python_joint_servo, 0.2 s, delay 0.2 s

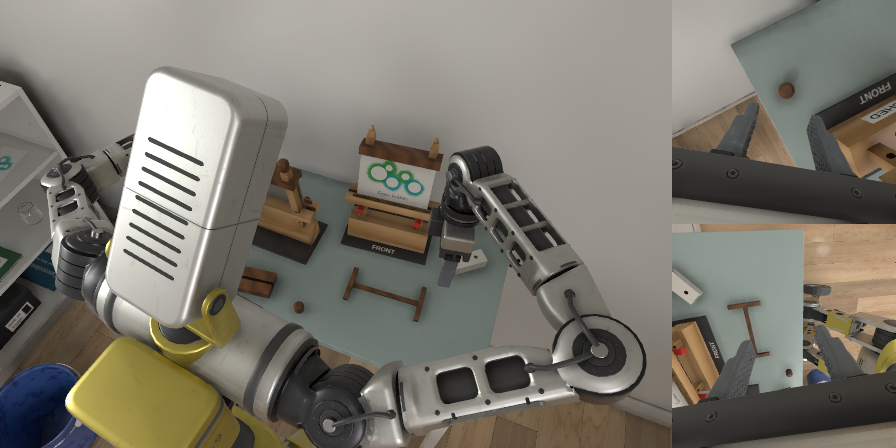R joints 130 55 -116 110 -61 97 124, 368 -252 302, -15 -3 -99, -95 -28 15, 64. L joints 51 61 -55 85 -101 64 -17, 533 352 89, 35 -23 -91, -55 -83 0, 52. Torso joints 392. Base. Camera -99 -302 1006, 52 30 -80, 48 -87 -1
right.servo_j([2.264, 0.952, -2.018, 1.914, -1.070, 1.694, 2.160])
right.gripper.move(0.064)
left.servo_j([0.891, 1.058, -0.961, 1.476, -1.760, 1.123, -0.293])
left.gripper.move(0.052)
torso.move(0.392)
base.move(0.000, 0.000, 0.000)

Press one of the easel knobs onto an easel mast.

left.servo_j([0.898, 1.034, -0.960, 1.440, -1.739, 1.127, -0.370])
